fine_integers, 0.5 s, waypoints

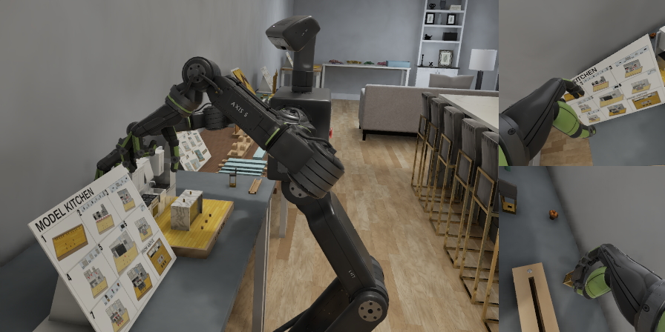R 680 -84 32, 1 0 -100, 73 69 1, 23, tips 15 25 124, 24 62 126, 6 64 125, -10 41 57, -22 42 51. L 303 503 308, -1 0 -100, -98 -18 1, 71, tips 15 -3 125, 24 -90 125, 6 -90 126, -10 -40 66, -22 -39 60. Base. Camera -43 1442 598, 14 -95 -28, -99 -16 4
67956,-8380,3152,12415,28748,115,2322,1468,2473,12423,2355,6234,12558,595,6356,12496,-1025,4129,5659,-2180,4161,5092,30277,50287,30762,24040,-20129,-84,7147,1515,-345,12451,2373,-8972,12532,606,-9012,12551,-979,-4016,6582,-2158,-3875,5975,0,0,0

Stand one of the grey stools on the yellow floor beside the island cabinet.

67977,-8401,7572,12418,28748,121,853,1673,3997,12053,2219,5344,12275,633,5696,12213,-1016,4321,5566,-2144,4168,5052,30275,50274,30768,24037,-20126,-84,7196,1534,-355,12451,2369,-8989,12531,600,-9080,12544,-986,-4017,6532,-2056,-3864,5982,-24,-20,-1
